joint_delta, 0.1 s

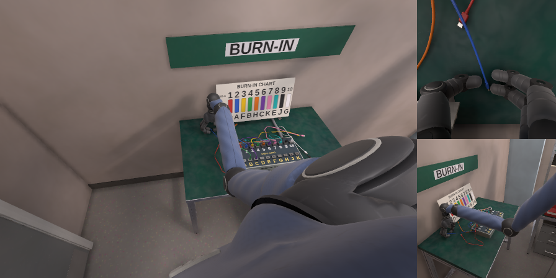R joints 25 9 27 69 -22 -96 -70, 808 -555 4, 1 3 -100, 46 89 3, 17, tips 0 -20 158, 15 19 160, -15 19 160. Torso joints 941. Base. Head -35 50. Camera 120 -51 952, 52 -36 -77, -57 -82 0

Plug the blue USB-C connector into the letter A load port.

R500500500499500501500499t500501500i500500500m500499500 B500500500 E501500
